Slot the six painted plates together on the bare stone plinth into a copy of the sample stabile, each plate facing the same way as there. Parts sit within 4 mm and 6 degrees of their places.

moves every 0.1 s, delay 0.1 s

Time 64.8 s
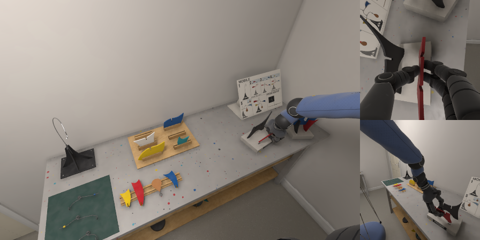C543 R639700436523586545550529419000t500490676i515513678m485512678e671554328 E485543

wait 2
R499499499
R499501499500499499500
R499503499e498506503
R498504499e498509502
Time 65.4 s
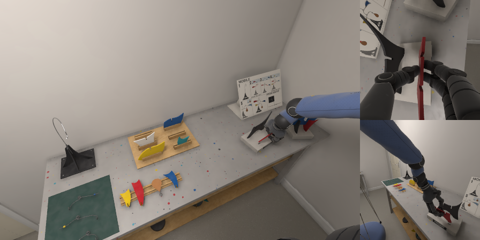C543 R639701436523586545551529419000t500490676i515513678m485512678e670554329 E485543

R499504499
R499503499
R499501499e500507500
R499501498e500509499
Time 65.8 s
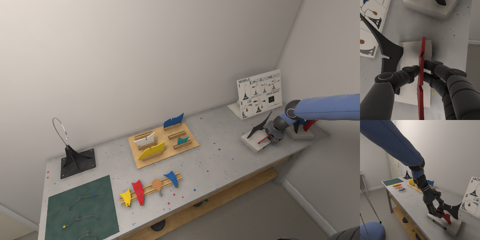C543 R639703436523586545551529419000t500490676i515513678m485512678e670556329 E485543

R501501497t500521489i500481491m500482491e501508498
R501499498e502507497
R501499497e499506499
R500499498499500499500e499504502
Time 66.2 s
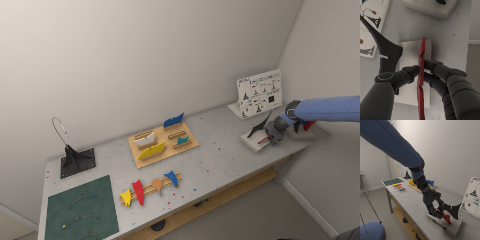C543 R639704436523586546551529419000t500490676i515513678m485512677e671558328 E485543

R498498500496499497500e492506510
R496498502492500495500
R495498505491500494500
R494498506491500494500
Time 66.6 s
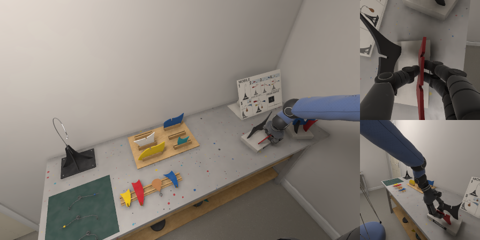C543 R639704437526587541553523418000t500490676i515513678m485512677e669560331 E485543

R495499505492500494500
R495499505492500495500
R500498498501500500500
hold
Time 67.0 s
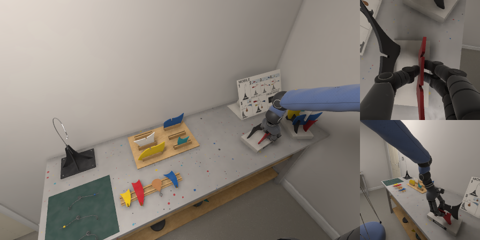C543 R638704439533589531554509417000t500490676i515513678m485512677e661560341 E485543

hold
hold
hold
hold
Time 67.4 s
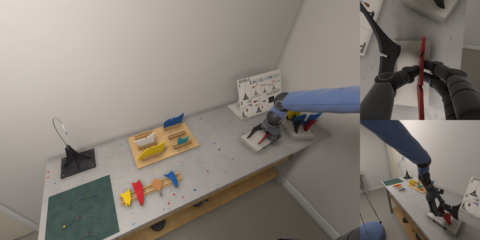C543 R638704438531589534554513417000t500490676i515513678m485512677e663560338 E485543

R500494498501500501500
R501490496503500503500
R502490494507500505500
R503493493510500507500
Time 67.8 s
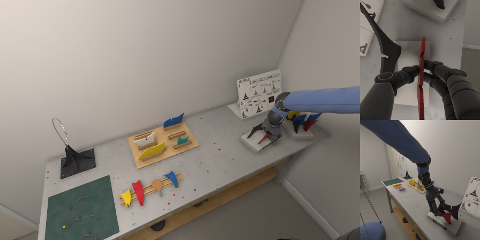C543 R639702437530589536554515417000t500490676i515513678m485512677e666559335 E485543

R503495494508500506500
R501496496505500504500
R499497498503500502500
hold
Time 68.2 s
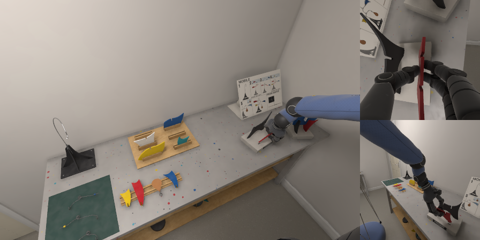C543 R639700437523586545552528419000t500490676i515513678m485512677e672560326 E485543

R499498499
hold
hold
hold
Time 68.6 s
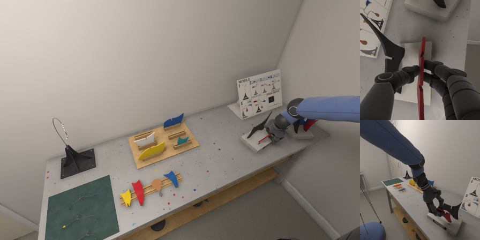C543 R639701436523586546552529419000t500490676i515513678m485512677e673560325 E485543

hold
R501498498
hold
hold
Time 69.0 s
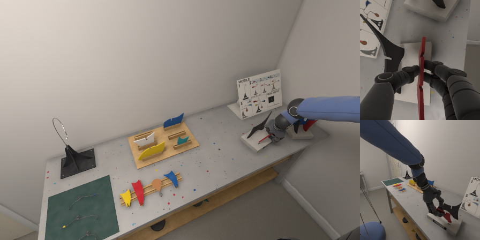C543 R640701436523586546552529419000t500490676i515513678m485512677e673560324 E485543

R499498498
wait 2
R499500499
R498502499500500499500
R498504499
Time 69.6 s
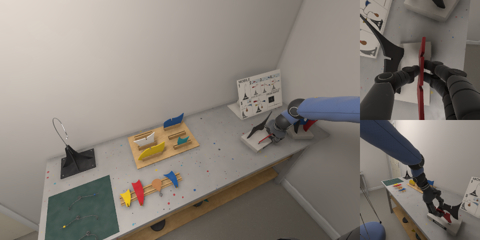C543 R639701436523586546552529419000t500490676i515513678m485512677e673560324 E485543

R498504499501500499500
R498503499
R498502499
R500502498
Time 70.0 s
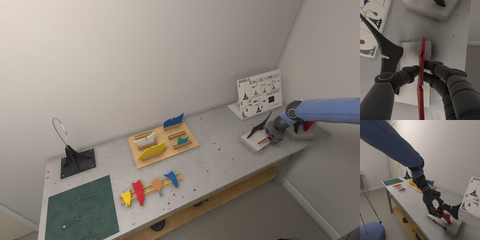C543 R639703436524586546552529420000t500490676i515513678m485512677e672561326 E485543

hold
R501500498
R501499498
R500499498499500499500
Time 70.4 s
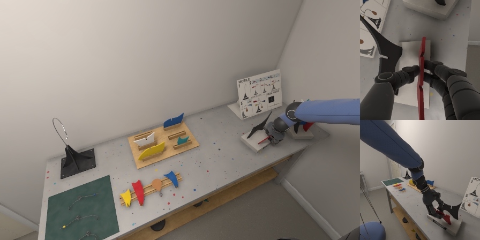C543 R639704436524585546552529420000t500490676i515513678m485512677e672561326 E485543

R499498498497500498500
R497497501494500496500
R496497504492500495500
R495497505491500494500e478498531
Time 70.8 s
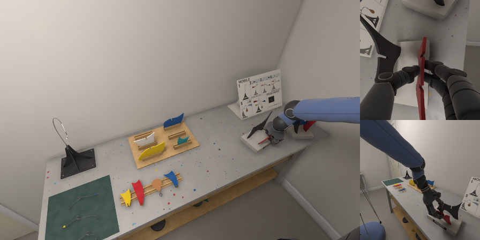C543 R639705436526587543553524419000t500490676i515513678m485512677e670561329 E485543

R495498505491500494500
R495497505492501494500
R495498504492501494500
R496498504492500495500
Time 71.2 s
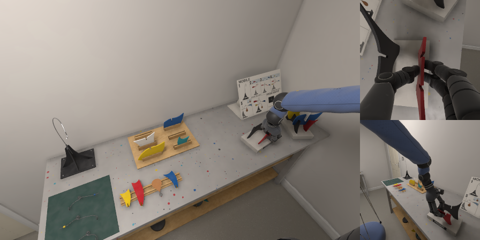C543 R638704438533589532554510417000t500490676i515513678m485512677e662560340 E485543

R496498504492500495500
R495499504494500495500
R496501503495500496500
R497502501
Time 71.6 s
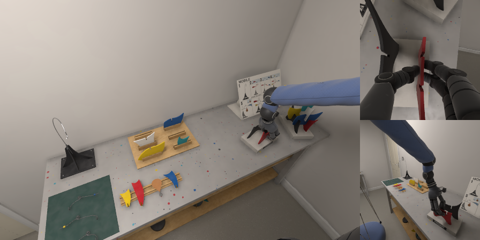C543 R637705440539589523554498416000t500490676i515513678m485512677e654560349 E485543

R498502501
R500501499500500499500
hold
R499499499
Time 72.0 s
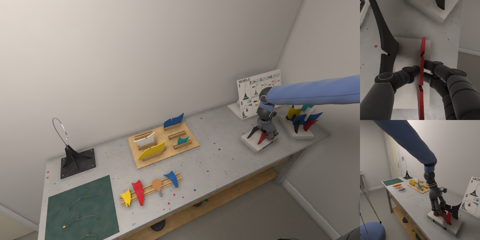C543 R637706440541589521554495416000t500490676i515513678m485512677e651561352 E485543

Rt500520490i500480491
Rt500518491i500482492m500483492
Rt500508497i500492497m500492497
R499498499t500499500i500501500m500501500
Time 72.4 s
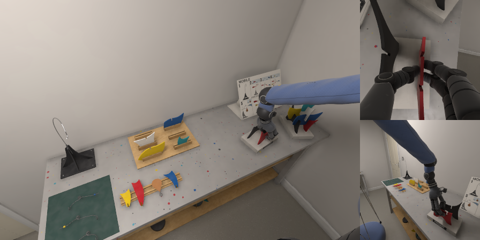C543 R637706441541589521554494416000t500490676i515513678m485512677e650562352 E485543

Rt500498500i500502500m500502500
Rt500497500i500503500m500503500
Rt500497500i500503500m500503500
Rt500497500i500503500m500503500
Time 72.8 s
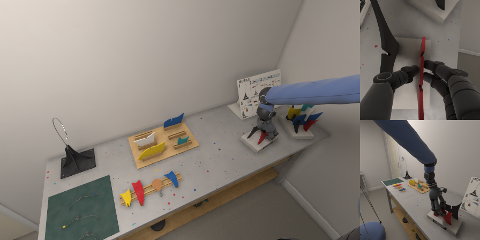C543 R636706441541589521554494416006t500487676i515516678m485515677e650562352 E485543

Rt500495500i500501500m500502500
hold
R499497498t500497500
R499491498t500490500i500509500m500509500
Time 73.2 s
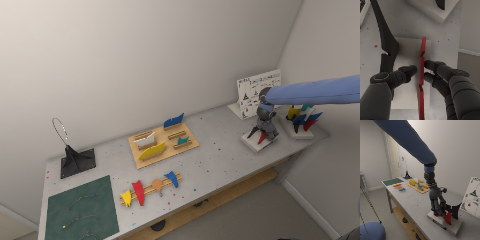C543 R636706441541589521554495416013t500482677i515517678m485517678e650562352 E485543

R499481499t500488500i500511500m500511500
R499473499500501501500
R499470498500502501500
R497466498501505502500e505487496
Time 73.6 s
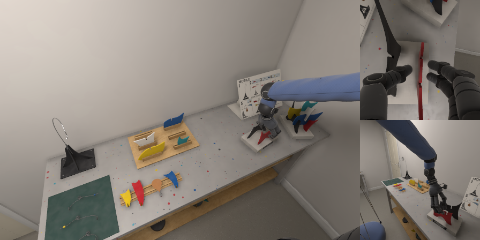C543 R636698440540589521554495416034t500471677i515527678m485527678e653559350 E485543

R494461499503509503500
R483453498504514505500
R469450494505518507500
R452456492506523509500
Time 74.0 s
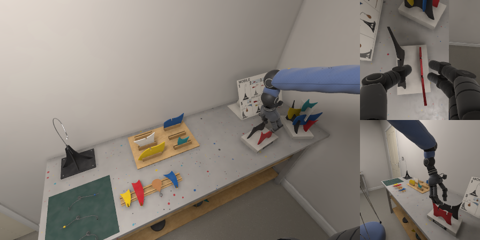C543 R631682440537591519541503409036t500470677i515528678m485528678e656553346 E485543

R442471490506526510500e485493515
R433486489506529511500e477494523
R430496489506531511500e471492528
R431503489506533511500e470495527
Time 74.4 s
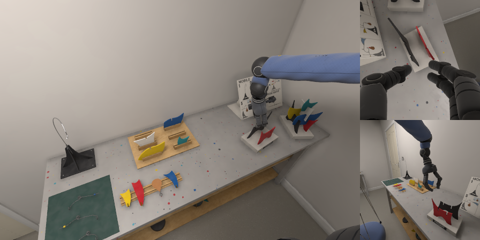C543 R607671436530594516502516401036t500470677i515528678m485528678e652549351 E485543

R431506488506534512500
R434508487504535512500
R435505488504536512500e472500522
R435508488503536511500e468499524
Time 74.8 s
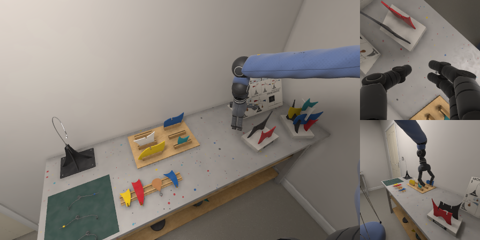C543 R580673431521597510452519415036t500470677i515528678m485528678e642548360 E485543

R436507489502536511500
R436507488501537511500
R438507488500537510500e476517516
R438507489499536509500e473516516
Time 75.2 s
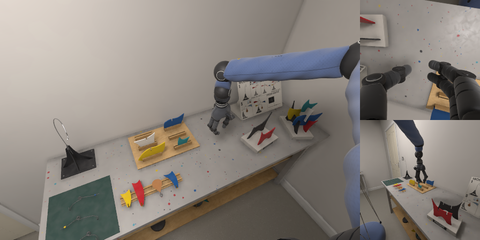C543 R553679426511599505413512452036t500470677i515528678m485528678e630552369 E485543

R436507489499536509500e472518516
R436506489498536508500e471520515
R436507488497537508500e471522514
R434508488496537507500e471523512
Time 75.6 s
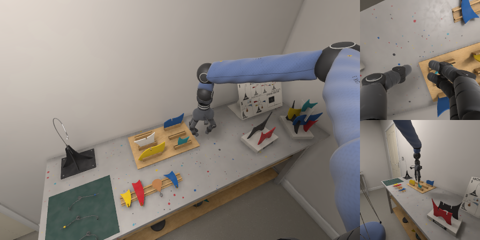C543 R527682422501600499400501504036t500470677i515528678m485528678e618558375 E485543

R435508488495535507500e469525512
R433506489495534506500e467524511
R433507488494533506500e466525510
R433508488494531505500e463527509
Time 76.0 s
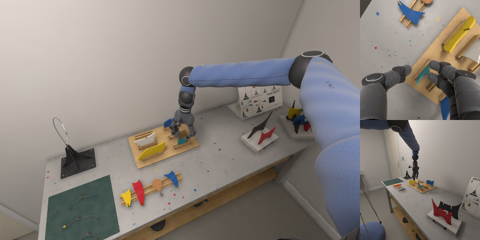C543 R499685417491599494415495553036t500470677i515528678m485528678e603566381 E485543

R433509487494529504500e461527508
R438509488494525503500e460524507
R443510489495521503500e462523505
R451510491496516503500e467521503
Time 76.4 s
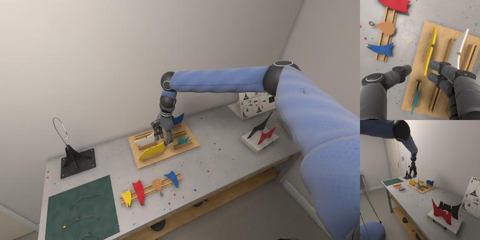C543 R472689413483598490443499582036t500470677i515528678m485528678e587576385 E485543

R462511493497511502500e474518501
R475510495498508502500e482514500
R487509496500505501500
R494505498
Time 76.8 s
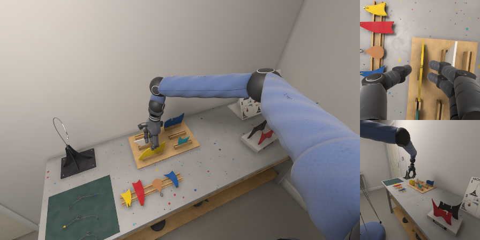C543 R458694410479597488457502590036t500470677i515528678m485528678e575583386 E485543

hold
hold
R499509499500500501500t500502500i500499500m500499500
R499520500501500502500t500505500i500495500m500496500
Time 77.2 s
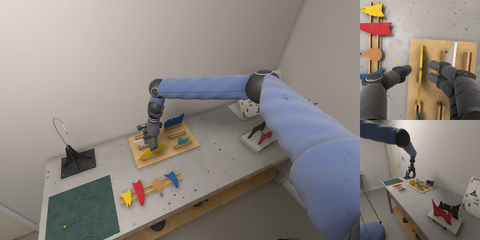C543 R457695410479597489457501590036t500470677i515528678m485528678e574585385 E485543

R499529499
R499529500t500505500i500495500m500496500
R499524499t500505500i500495500m500496500
R500515498t500505500i500495500m500496500
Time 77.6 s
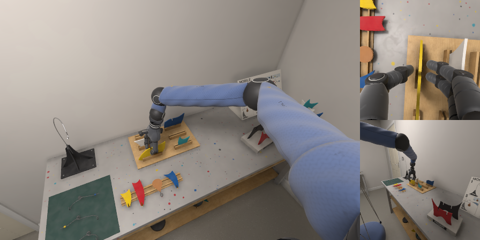C543 R457708411477597489457500590026t500476677i515523678m485524678e573591384 E485543

R500505498t500505500i500495500m500496500
R500501498t500505500i500495500m500496500
Rt500505500i500495500m500496500
Rt500505500i500495500m500496500
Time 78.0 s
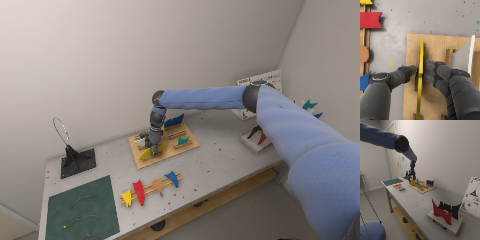C543 R457710411477597490457499590014t500482677i515517678m485519678e573594383 E485543

Rt500505500i500495500m500496500
Rt500505500i500495500m500496500
Rt500505500i500495500m500496500
Rt500499500i500500499m500496501
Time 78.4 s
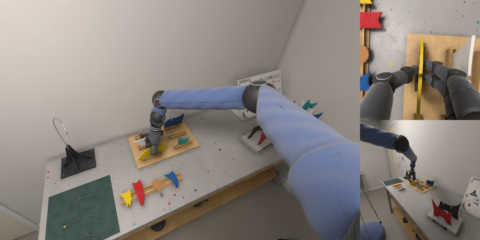C543 R457710411477597490457499590004t500487677i515513678m485515678e573594383 E485543

Ri500500499m500496500
Rt500499499m500495500
Rt500511496i500492498m500495498
Rt500520492i500486495m500490495
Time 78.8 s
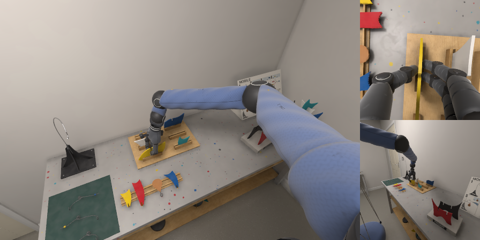C543 R457710411477597490457499590004t500485677i515513678m485512678e573594383 E485543

Rt500526487i500481492m500484492
Rm500483492
Rt500522488i500481491m500483492
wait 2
R499489499e500493502
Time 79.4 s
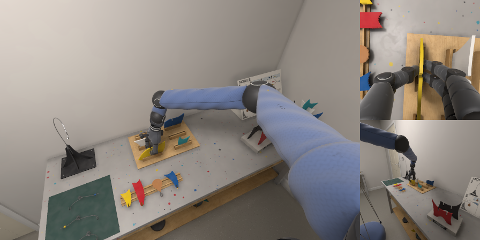C543 R457710411477597490457499590000t500489676i515512678m485512678e573594383 E485543

R499479499e502488503
R500471499e503485504
R501469499500499500500
R506465501500497500500
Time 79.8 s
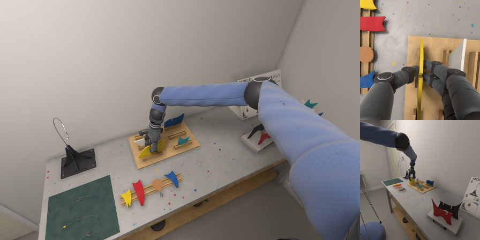C543 R457703410477597490457499590000t500489676i515512678m485512678e574590384 E485543

R515462503500495499500
R532461507501492499500
R549465510501489499500e536472498
R560472512501487499500e542472495
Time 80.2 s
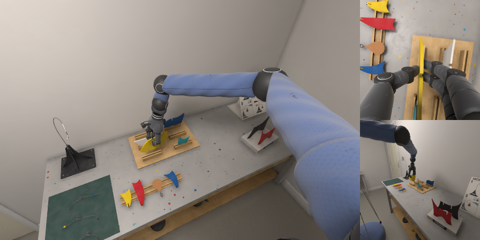C543 R464689412478597490451498587000t500489676i515511678m485512678e582581385 E485543

R563480513501485498500e539476493
R565487514501484498500e539482490
R565489514501484498500e537484489
R565491514501483498500e535484488
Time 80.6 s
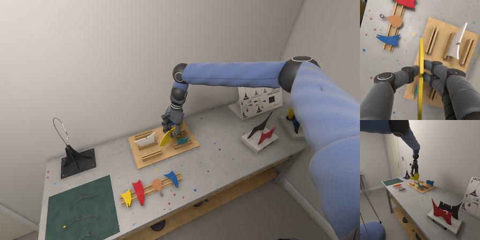C543 R490680418482598488434497575000t500489676i515511678m485512678e600570382 E485543

R564490514501482498500e529484490
R565491513501481498500e527484490
R565490513501480498500
R566491513500480498500
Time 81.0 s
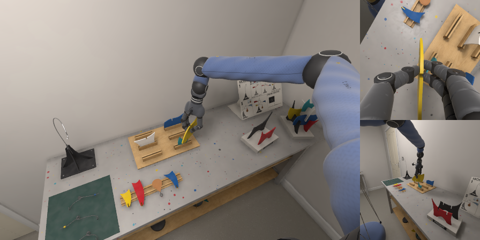C543 R518677424487598486417497556000t500489676i515511678m485512678e615563377 E485543

R565490514500480498500
R566491514500480499500t500521490i500480491e519486491
R565490514500479499500e516484492
R564490513500479498500
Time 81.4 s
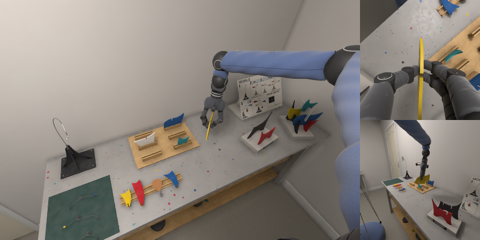C543 R546674431492598483404497529000t500489676i515511678m485512678e625557371 E485543

R564490513500480498500
R563490513499481499500
R562491513499481499500
R563491513499482499500
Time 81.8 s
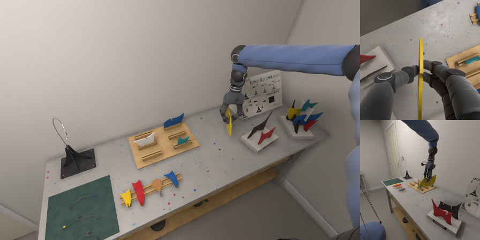C543 R573670437497598481400497500000t500489676i515511678m485512678e633552367 E485543

R564490513499482499500
R565490513498483499500e490467505
R565491513498483498500e484466509
R569490516499483498500e485480509
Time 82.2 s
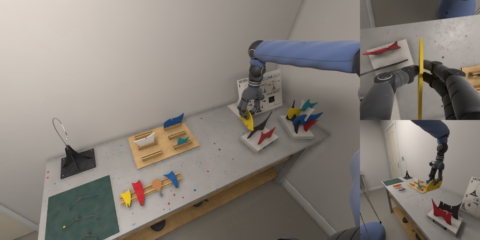C543 R599668443502598479403496475000t500489676i515511678m485512678e635547365 E485543

R569496514499485499500e488498508
R561508511499487499500e485512511
R553516511499489499500
R536524507499492499500
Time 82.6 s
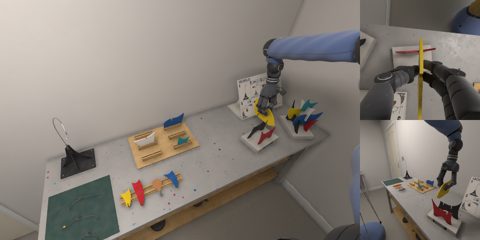C543 R628667449506597477411495454000t500489676i515511678m485512678e631542367 E485543

R519527503500494498500
R506523500
R501515498501499499500
R499506498
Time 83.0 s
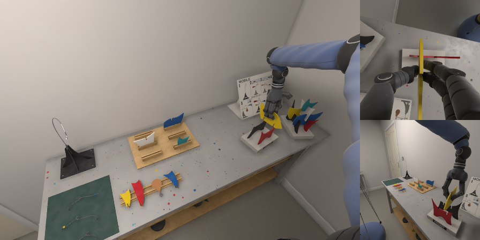C543 R639678452509597476416495446000t500489676i515511678m485512678e627550370 E485543

hold
hold
hold
hold
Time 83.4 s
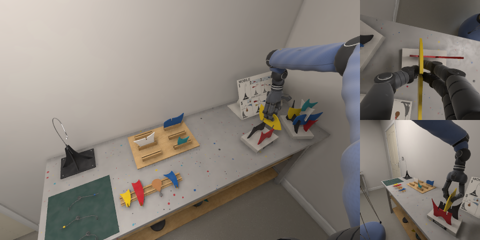C543 R639680452509597477416495446000t500489676i515511678m485512678e626551370 E485543

hold
R498498497
hold
hold
hold
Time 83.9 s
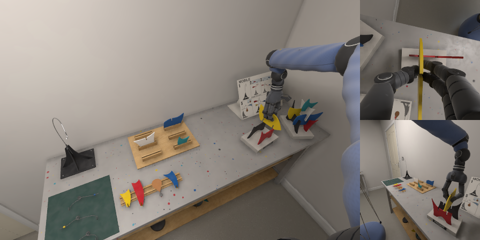C543 R639680452509597477416495446000t500489676i515511678m485512678e627551370 E485543

R500499498
R500501498
R500503498500501499500t500521490i500479490m500482491
R499504498500502499500
R499503497
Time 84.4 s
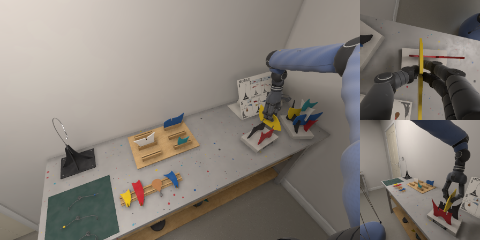C543 R639681452510597477416496447000t500489676i515511678m485512678e626552370 E485543

R499502497
R499502498
R499503498
R499504498
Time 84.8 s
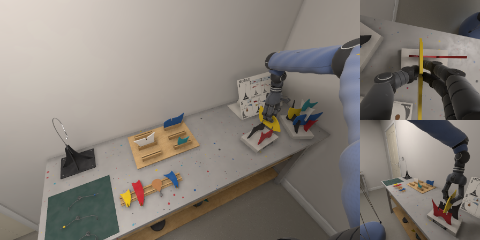C543 R639683452510597477415496448000t500489676i515511678m485512678e626553371 E485543

R499504498
R499503498
R500503497
R500504497
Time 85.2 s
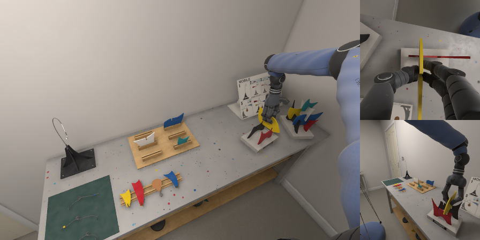C543 R639686452510597477415496448000t500489676i515511678m485512678e625555371 E485543

R499504497
R499504498
R499504498
R499504498
